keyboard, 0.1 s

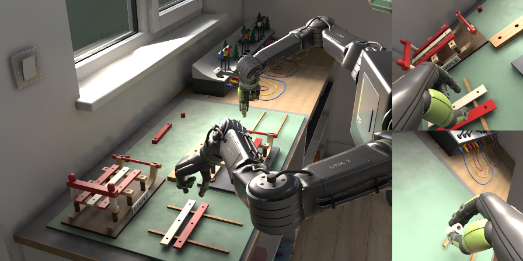R 158 660 1441, -1 100 1, 14 -1 99, 9, tips 15 35 124, 24 57 126, 6 59 125, -10 41 57, -21 40 52. L -21 676 963, 1 100 1, 92 0 -39, 16, tips 15 -25 124, 15 -69 126, 6 -43 74, -10 -40 66, -22 -40 59. Base. Camera 763, -1 46 89, 100 2 0

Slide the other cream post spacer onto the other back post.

R> a1 r5 s22 q2 x9 ring 0 1 -1 L> a12 f8 s13
